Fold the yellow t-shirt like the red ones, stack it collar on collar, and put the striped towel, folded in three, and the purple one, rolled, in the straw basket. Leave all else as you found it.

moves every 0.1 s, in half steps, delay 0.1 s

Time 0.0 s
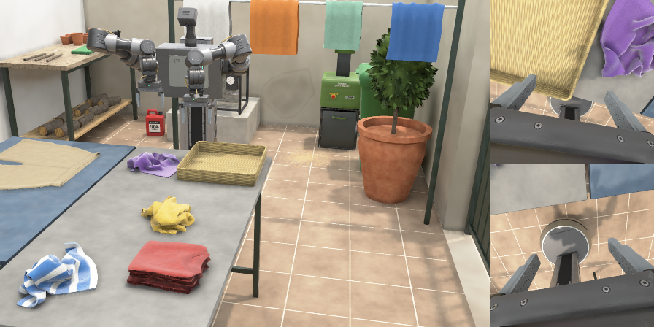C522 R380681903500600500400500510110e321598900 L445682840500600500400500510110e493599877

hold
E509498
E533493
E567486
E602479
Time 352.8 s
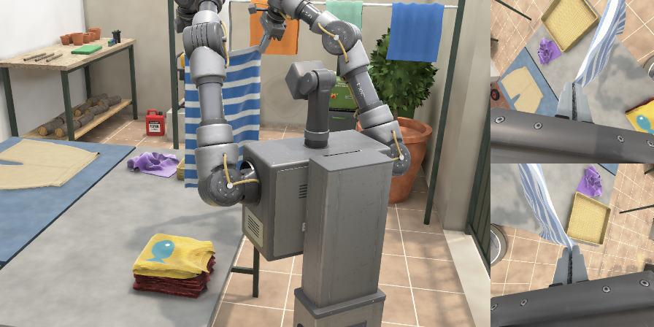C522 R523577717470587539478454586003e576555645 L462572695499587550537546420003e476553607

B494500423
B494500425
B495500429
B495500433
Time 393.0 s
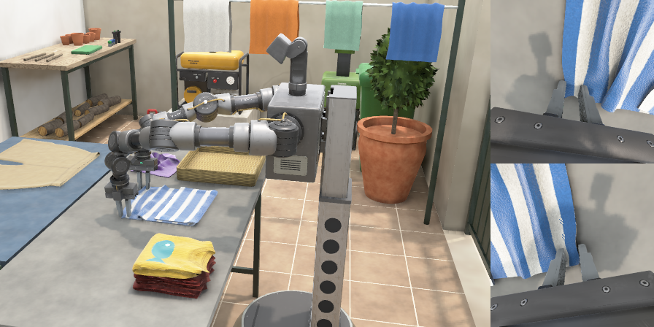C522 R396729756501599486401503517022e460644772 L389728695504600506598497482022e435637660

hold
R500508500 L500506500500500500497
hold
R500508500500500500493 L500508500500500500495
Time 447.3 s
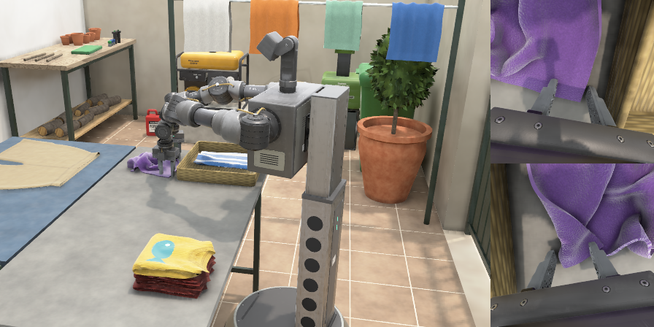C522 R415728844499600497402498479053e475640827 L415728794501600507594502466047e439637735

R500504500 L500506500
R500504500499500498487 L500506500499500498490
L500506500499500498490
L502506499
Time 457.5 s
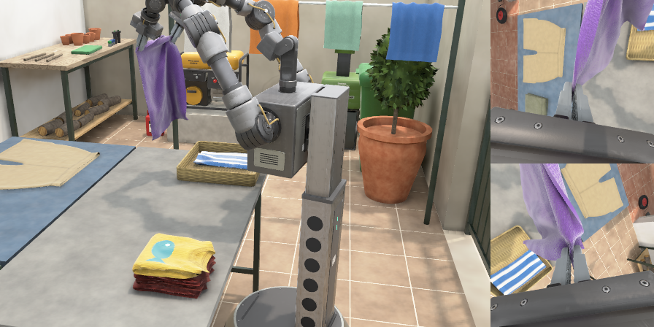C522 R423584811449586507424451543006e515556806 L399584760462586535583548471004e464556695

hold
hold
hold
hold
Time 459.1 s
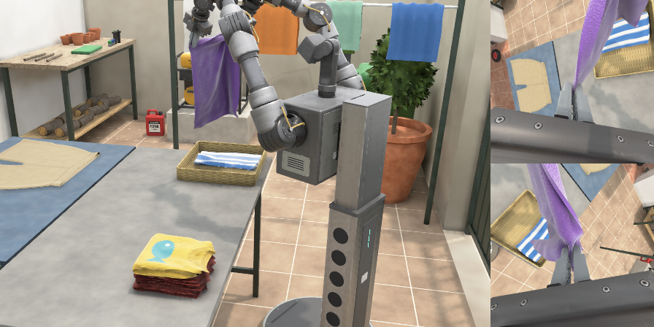C522 R493583825453585523442451565006e582555789 L454583783475586545570548447004e497556701

B477501474
R492506506 L489508503 B491501493
R485508507 L482510502 B500500509
B502500522
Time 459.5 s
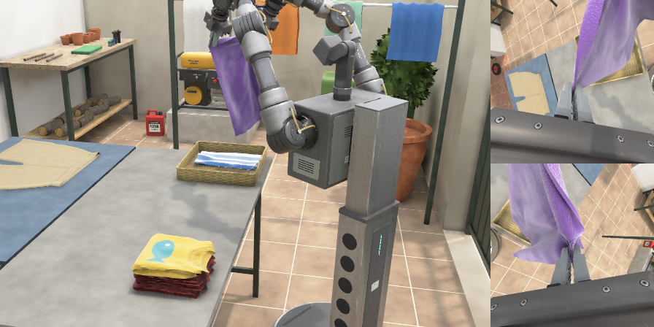C522 R508583824454585526446451568006e589555785 L466583785477586546566549443004e501556700

R489506500 B500500535
L500498492 B500500548
B500500558
R503498497 B500500567
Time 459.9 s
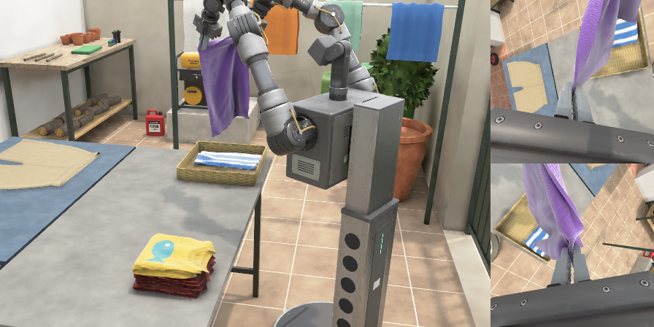C522 R492584814452586520439451562006e577556784 L455584771473586543572548450004e501556688

L493506498500498500500 B499501573
R494504502 L492506499 B500501578
B500501580
B500501577
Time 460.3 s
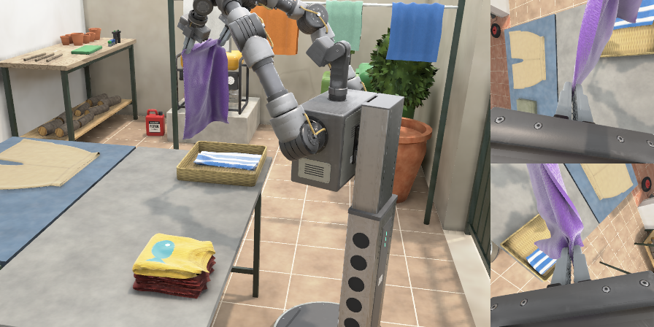C522 R468584790449586510427451548006e558556778 L441584739464586537581548467004e504556668

B500501574
B500501568
B500501560
B500501548
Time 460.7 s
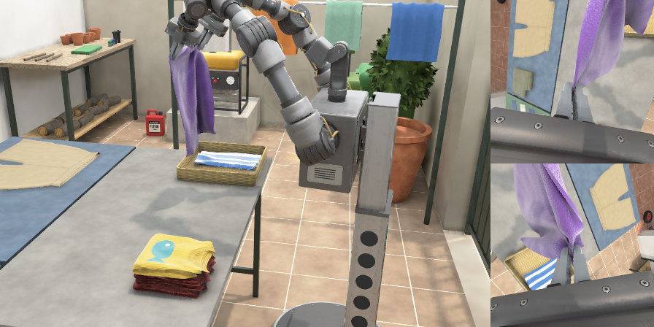C522 R451584762448586499419451531006e542556770 L436583707457586529586548485004e511556651

B500501538
R501500506 L501502504 B499501524
B499501511
R502500510 L501502508498500500500
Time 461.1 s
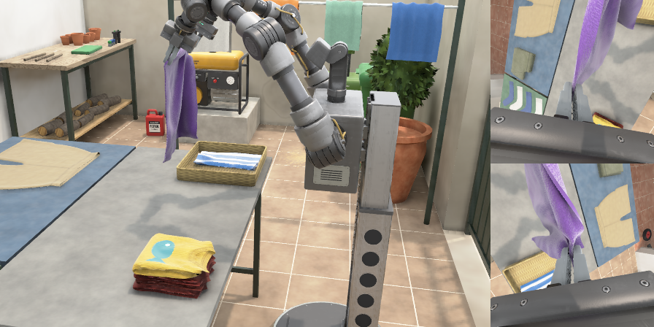C522 R445584747449586494416451523006e536556765 L435584691454586524587548493004e515556645

R501502508
hold
hold
hold
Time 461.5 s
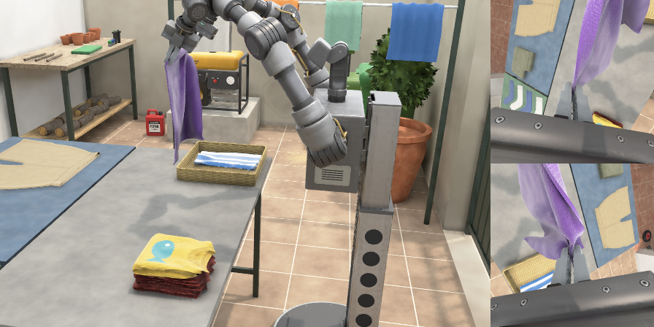C522 R446584748449586494416451523006e536556766 L435584692454586524587549493004e515556645

hold
hold
hold
hold
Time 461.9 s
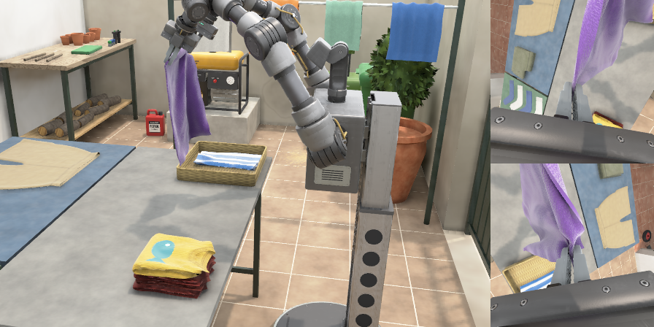C522 R446584748449586494416451523006e536556766 L435584692454586524587549493004e515556645

hold
R500500498500500500500 L500500498500500500500 B500500500
R504502499 L504502499
R508506501500500498500 L508506499500500498500
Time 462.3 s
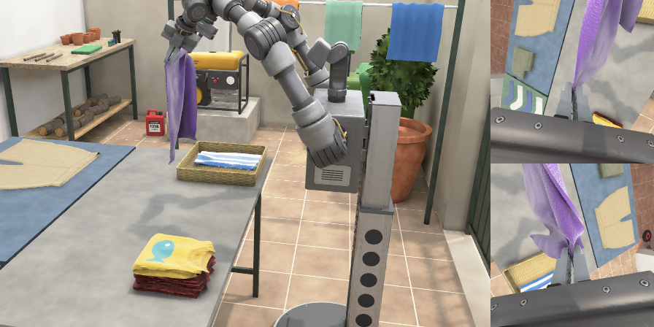C522 R446584748448585494416451524006e536555766 L435583692454586524587549492004e515556645

R516514499499498494500e513494514 L516516499499500494500
R524524498499498492500e516492522 L526524498499500492500
R534534496498498488500 L535534494498500488500e507492468
R544540494498496486500 L543540493498502486500e508492464
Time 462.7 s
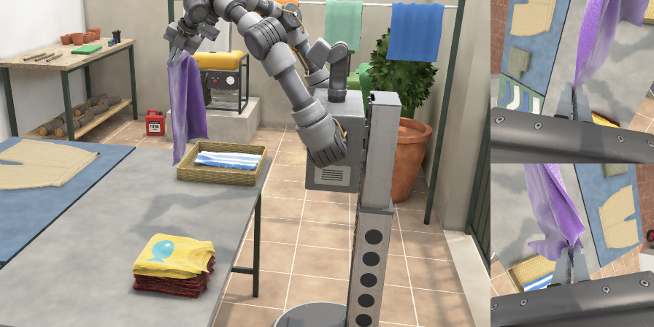C522 R449587747452587493414455524006e539554770 L439587692458587524589545492004e515555640

R548542494497496484500 L548544494497502484500e502496463
R548544494497496484500e516496536 L548546494497502484500
R546546494497496484500e516496532 L548546494495502485500
R548546494497496484500 L550546493495502485500e503498471
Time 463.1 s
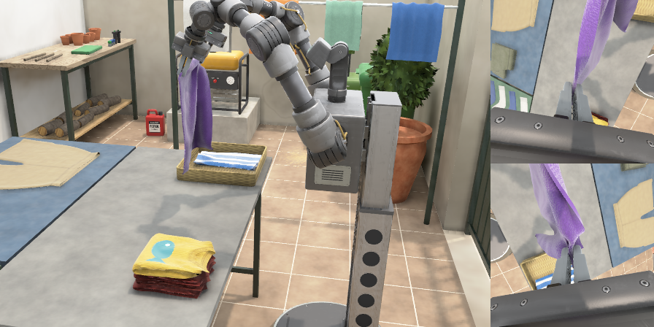C522 R459595746461592490410464523006e542554778 L449595690467592523593536490004e515555632

R548544494497496484500 L550544493497502484500e503498471
R550544493497496482500 L552546493497502482500
R549544492497498482500 L550546493497502482500
R547546492497498484500 L548546494497502482500
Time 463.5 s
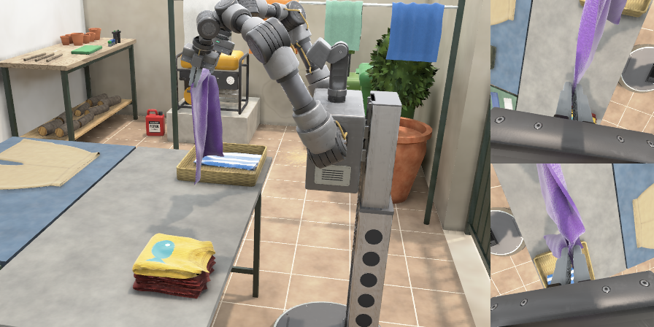C522 R469604744471595488406474521006e543555785 L459604689477595521596526487004e515555626

R543542493497496484500 L544544494497502484500
R540536495498496486500 L542538495498502486500
R532528497498498488500 L534528496498502490500
R522518496 L522518496499502492500
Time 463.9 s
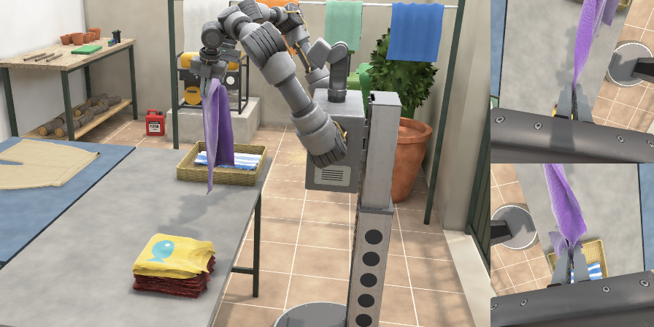C522 R477612743481597486403484520006e542558791 L467612688487597520598516486004e512557621

R512510498499500496500 L512510498
R504504499
L502502500
hold
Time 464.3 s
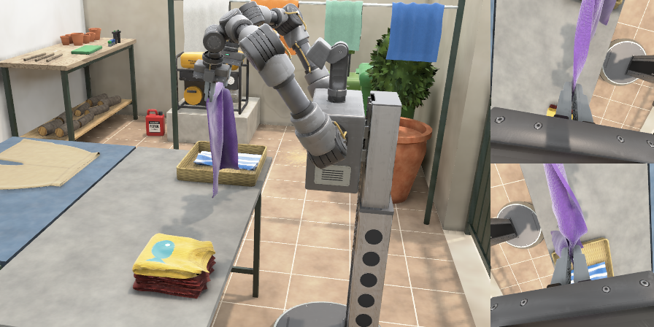C522 R479614743483597486403486520006e541558792 L470614688489597520598514485004e511558620

hold
hold
R500500500500500498500
hold
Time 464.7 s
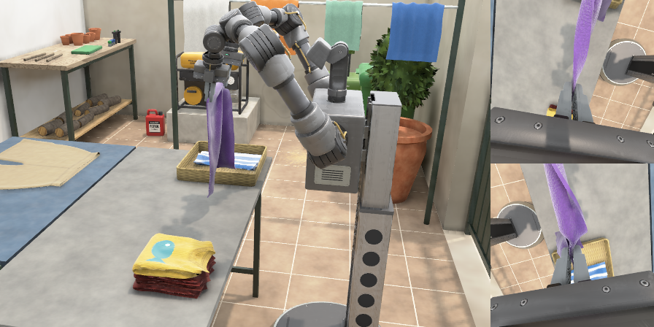C522 R479614743483598486403486520006e541558791 L470614688489597520598514485004e511558620

hold
hold
hold
hold
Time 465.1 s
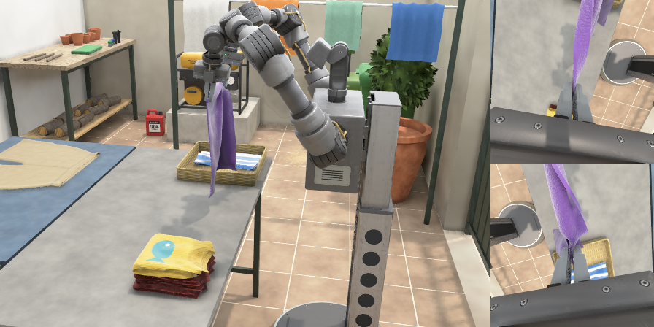C522 R479614743484598486403487520006e541558791 L470614688489597520598514485004e511558620

hold
hold
hold
hold
